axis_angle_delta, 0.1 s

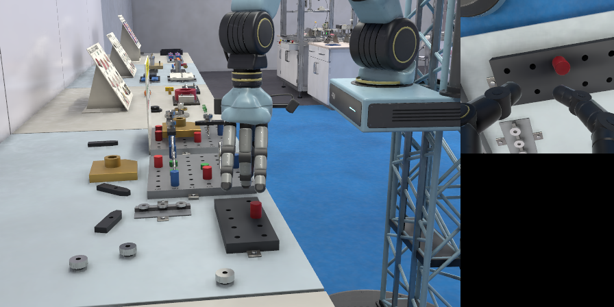R 449 382 100, 0 4 -100, 13 99 4, 38, tips 0 -32 176, 30 120 161, 0 30 179, -30 124 157. Base. Camera 521 1415 427, -4 -96 -27, -100 4 -1

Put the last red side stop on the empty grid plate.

position: -1.4 3.3 -0.3; rotation: 0.36 -0.12 -0.93 2.1; gripper: 3.8; thumb: 0.0 0.0 0.0; index: 0.0 0.4 -0.4; middle: 0.0 -0.1 0.0; ring: 0.0 0.0 0.0
base: 0.0 0.0 0.0
